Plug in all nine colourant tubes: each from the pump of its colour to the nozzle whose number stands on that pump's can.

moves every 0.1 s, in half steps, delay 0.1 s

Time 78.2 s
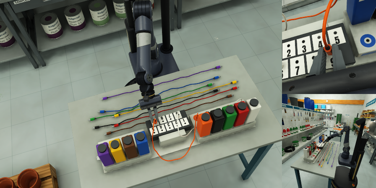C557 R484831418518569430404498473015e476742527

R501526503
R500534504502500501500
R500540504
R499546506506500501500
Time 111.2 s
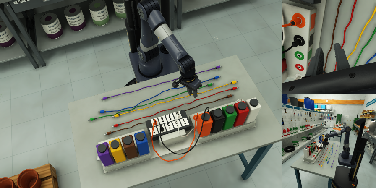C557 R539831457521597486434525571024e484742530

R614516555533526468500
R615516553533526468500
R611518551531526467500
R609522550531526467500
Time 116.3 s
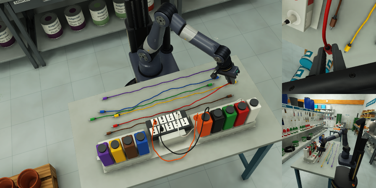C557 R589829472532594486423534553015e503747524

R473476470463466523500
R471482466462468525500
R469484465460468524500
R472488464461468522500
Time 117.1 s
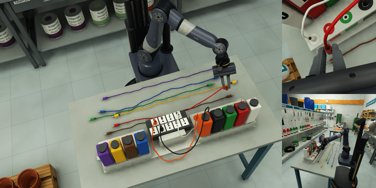C557 R580824457517582445402515491015e502746527

R510520456471474516500
R511526449478482511500
R511528449487490507500
R507522461
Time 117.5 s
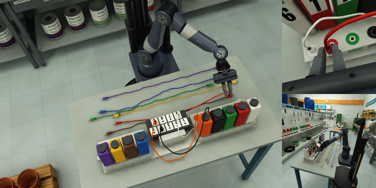C557 R583829447519572433404501473015e508749523

R504514475
R502506488
hold
hold
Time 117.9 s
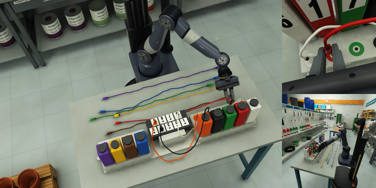C557 R584832442519571432404500473015e510750520

hold
R496508503498500499500
R496520503496500500500
R497528501
R497530501497500501500
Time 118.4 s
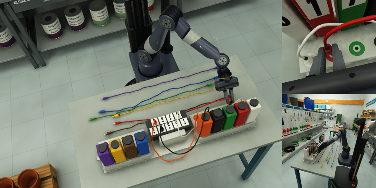C557 R584835442519570431404499473015e512751520

R497530501
R497528501
R496528503
R495534504
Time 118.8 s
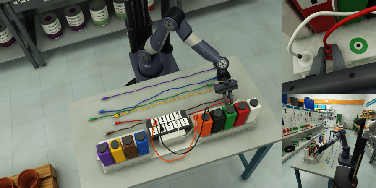C557 R584840442519569430404499473015e514752519

R495540504
R494548503
R493544505
R493542505
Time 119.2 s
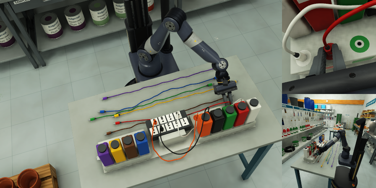C557 R584843442521566427404500473015e515753518

R494532503
R495520504
R496508503
R496498503
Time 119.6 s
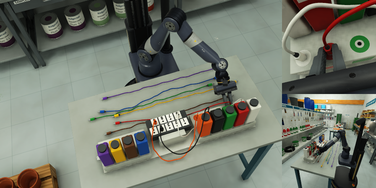C557 R584843442520567428404500473015e515753518

R496496503
hold
hold
R497498501500500500500
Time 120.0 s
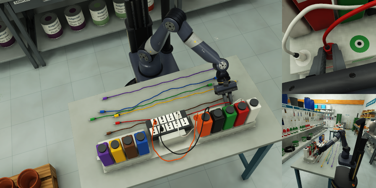C557 R584843442519569430404499473015e515753518

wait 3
R497498501500500500510
R497498501500500500509
hold
hold
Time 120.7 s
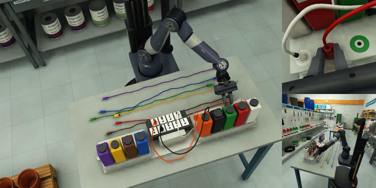C557 R584843442519569430404499473024e515753518

R498496504
R496488512
R493476521502500501500
R487464536503500504500
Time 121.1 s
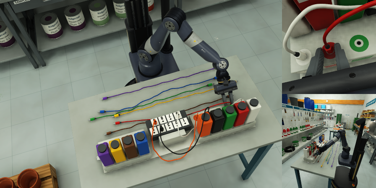C557 R584842443519569430404499473024e514752519

R481454551505496507500
R477444567510488515500
R465444570514484521500
R446458557517480527500
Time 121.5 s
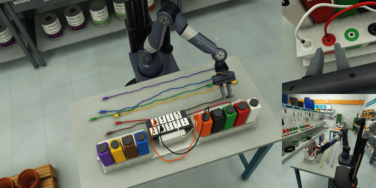C557 R580831456517574435406493467024e502746528

R424474536521476532500
R399492507523476533500
R382506486522476530500
R376514476521476532500
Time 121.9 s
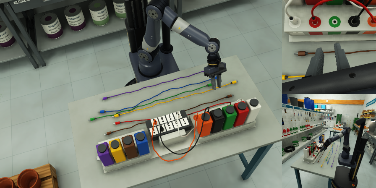C557 R565826462510584447415480452024e493743532

R377514475521476532500
R375514475521478532500
R373512475521478532500
R373512475520476534500
